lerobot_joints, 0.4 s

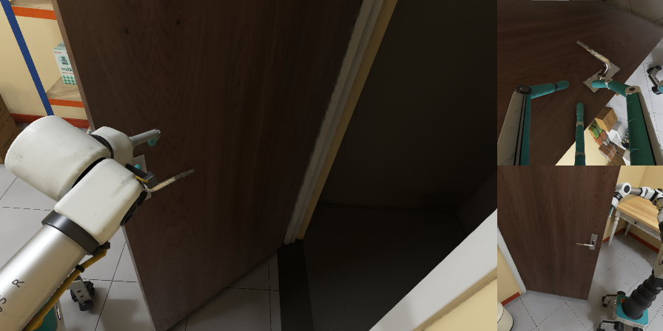R joints 120 86 -105 118 -60 54 24, 491 -193 1125, 42 65 -64, -89 13 -44, 54, tips 0 -34 200, 29 17 200, -28 16 199. Torso joints 324. Base. Camera 392 -700 1570, 44 57 -69, 84 -53 10
{"j1.pos": 119.6, "j2.pos": 86.1, "j3.pos": -105.3, "j4.pos": 118.3, "j5.pos": -60.0, "j6.pos": 53.8, "j7.pos": 23.9, "grip.pos": 31, "thumb_x.pos": 0.0, "thumb_y.pos": -33.6, "thumb_z.pos": 199.5, "index_x.pos": 29.5, "index_y.pos": 16.7, "index_z.pos": 199.8, "middle_x.pos": -28.0, "middle_y.pos": 16.0, "middle_z.pos": 199.3, "t1.pos": 324.4, "forward.pos": 0.0, "left.pos": 0.0, "turn_left.pos": 0.0}

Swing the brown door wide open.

{"j1.pos": 126.0, "j2.pos": 72.3, "j3.pos": -110.2, "j4.pos": 126.8, "j5.pos": -71.0, "j6.pos": 43.7, "j7.pos": 48.7, "grip.pos": 31, "thumb_x.pos": 0.0, "thumb_y.pos": -34.0, "thumb_z.pos": 199.5, "index_x.pos": 29.3, "index_y.pos": 16.6, "index_z.pos": 199.8, "middle_x.pos": -29.2, "middle_y.pos": 16.9, "middle_z.pos": 199.5, "t1.pos": 324.0, "forward.pos": 0.1, "left.pos": -0.1, "turn_left.pos": 0.0}
